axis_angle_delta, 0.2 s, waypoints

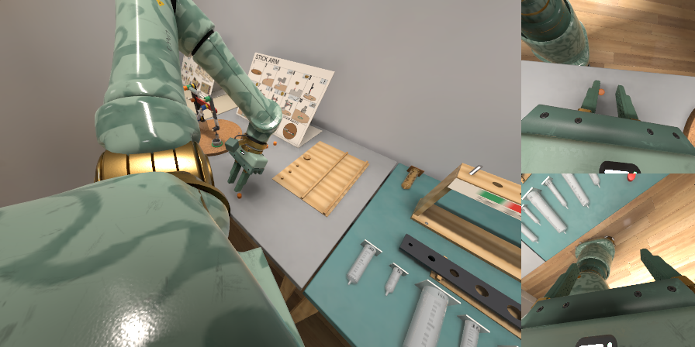R 346 -222 254, 0 0 -100, 0 -100 0, 110. L 230 417 62, -51 -10 -86, -21 98 1, 30. Base. Head 66 46. Camera 161 74 458, 28 64 -72, 91 -41 0

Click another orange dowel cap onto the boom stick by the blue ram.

right position: 0.0 0.0 0.0
left position: 0.5 -0.6 -0.8; rotation: -0.08 -0.31 0.95 3.6
base: 0.0 0.0 0.0
